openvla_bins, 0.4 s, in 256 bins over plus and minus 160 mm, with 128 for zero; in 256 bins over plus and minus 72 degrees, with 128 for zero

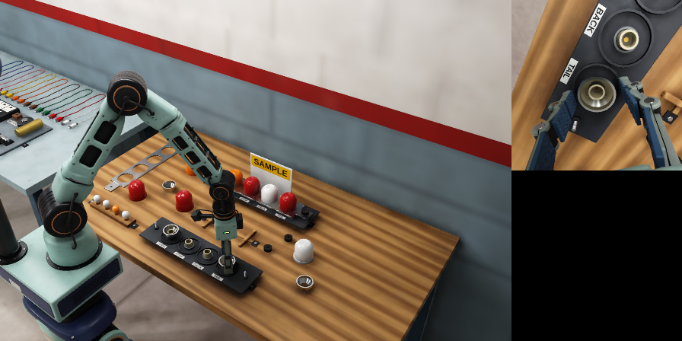R -87 267 1539, 1 81 59, -15 -58 80, 65. Base. Camera 1190, -1 -81 -59

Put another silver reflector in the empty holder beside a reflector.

163 114 107 128 128 128 133 128 128 128
